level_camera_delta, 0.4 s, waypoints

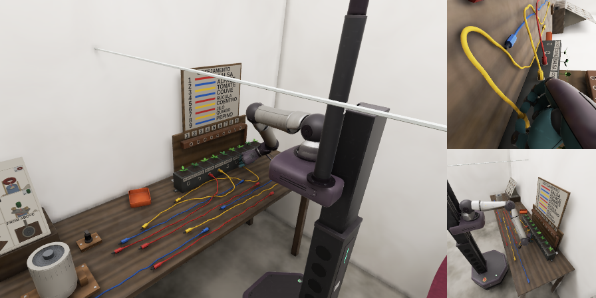R 133 796 1451, -48 72 50, -72 0 -69, 3, tips 18 34 106, 18 59 108, 7 45 63, -10 44 56, -22 42 50. Base. Camera 834, 1 43 90, 100 -3 0

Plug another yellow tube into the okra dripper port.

R494499505490497490497t501510494i502489493m500500500r500500499l500500500 B500500500
